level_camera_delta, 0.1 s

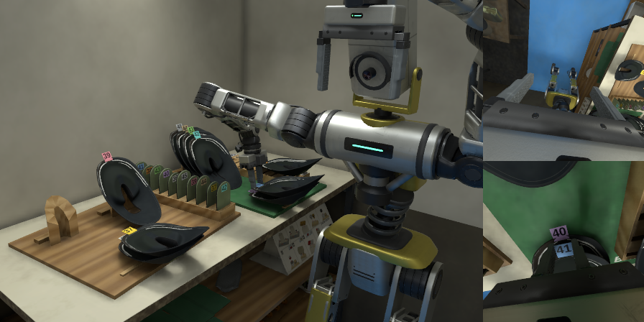R 62 575 1465, 15 98 -12, 64 0 77, 31. L 184 97 672, 0 100 0, -78 0 63, 110. Base. Camera 628, 0 31 95, 100 -1 0

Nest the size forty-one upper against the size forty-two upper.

R501497500500500500469 B500500500
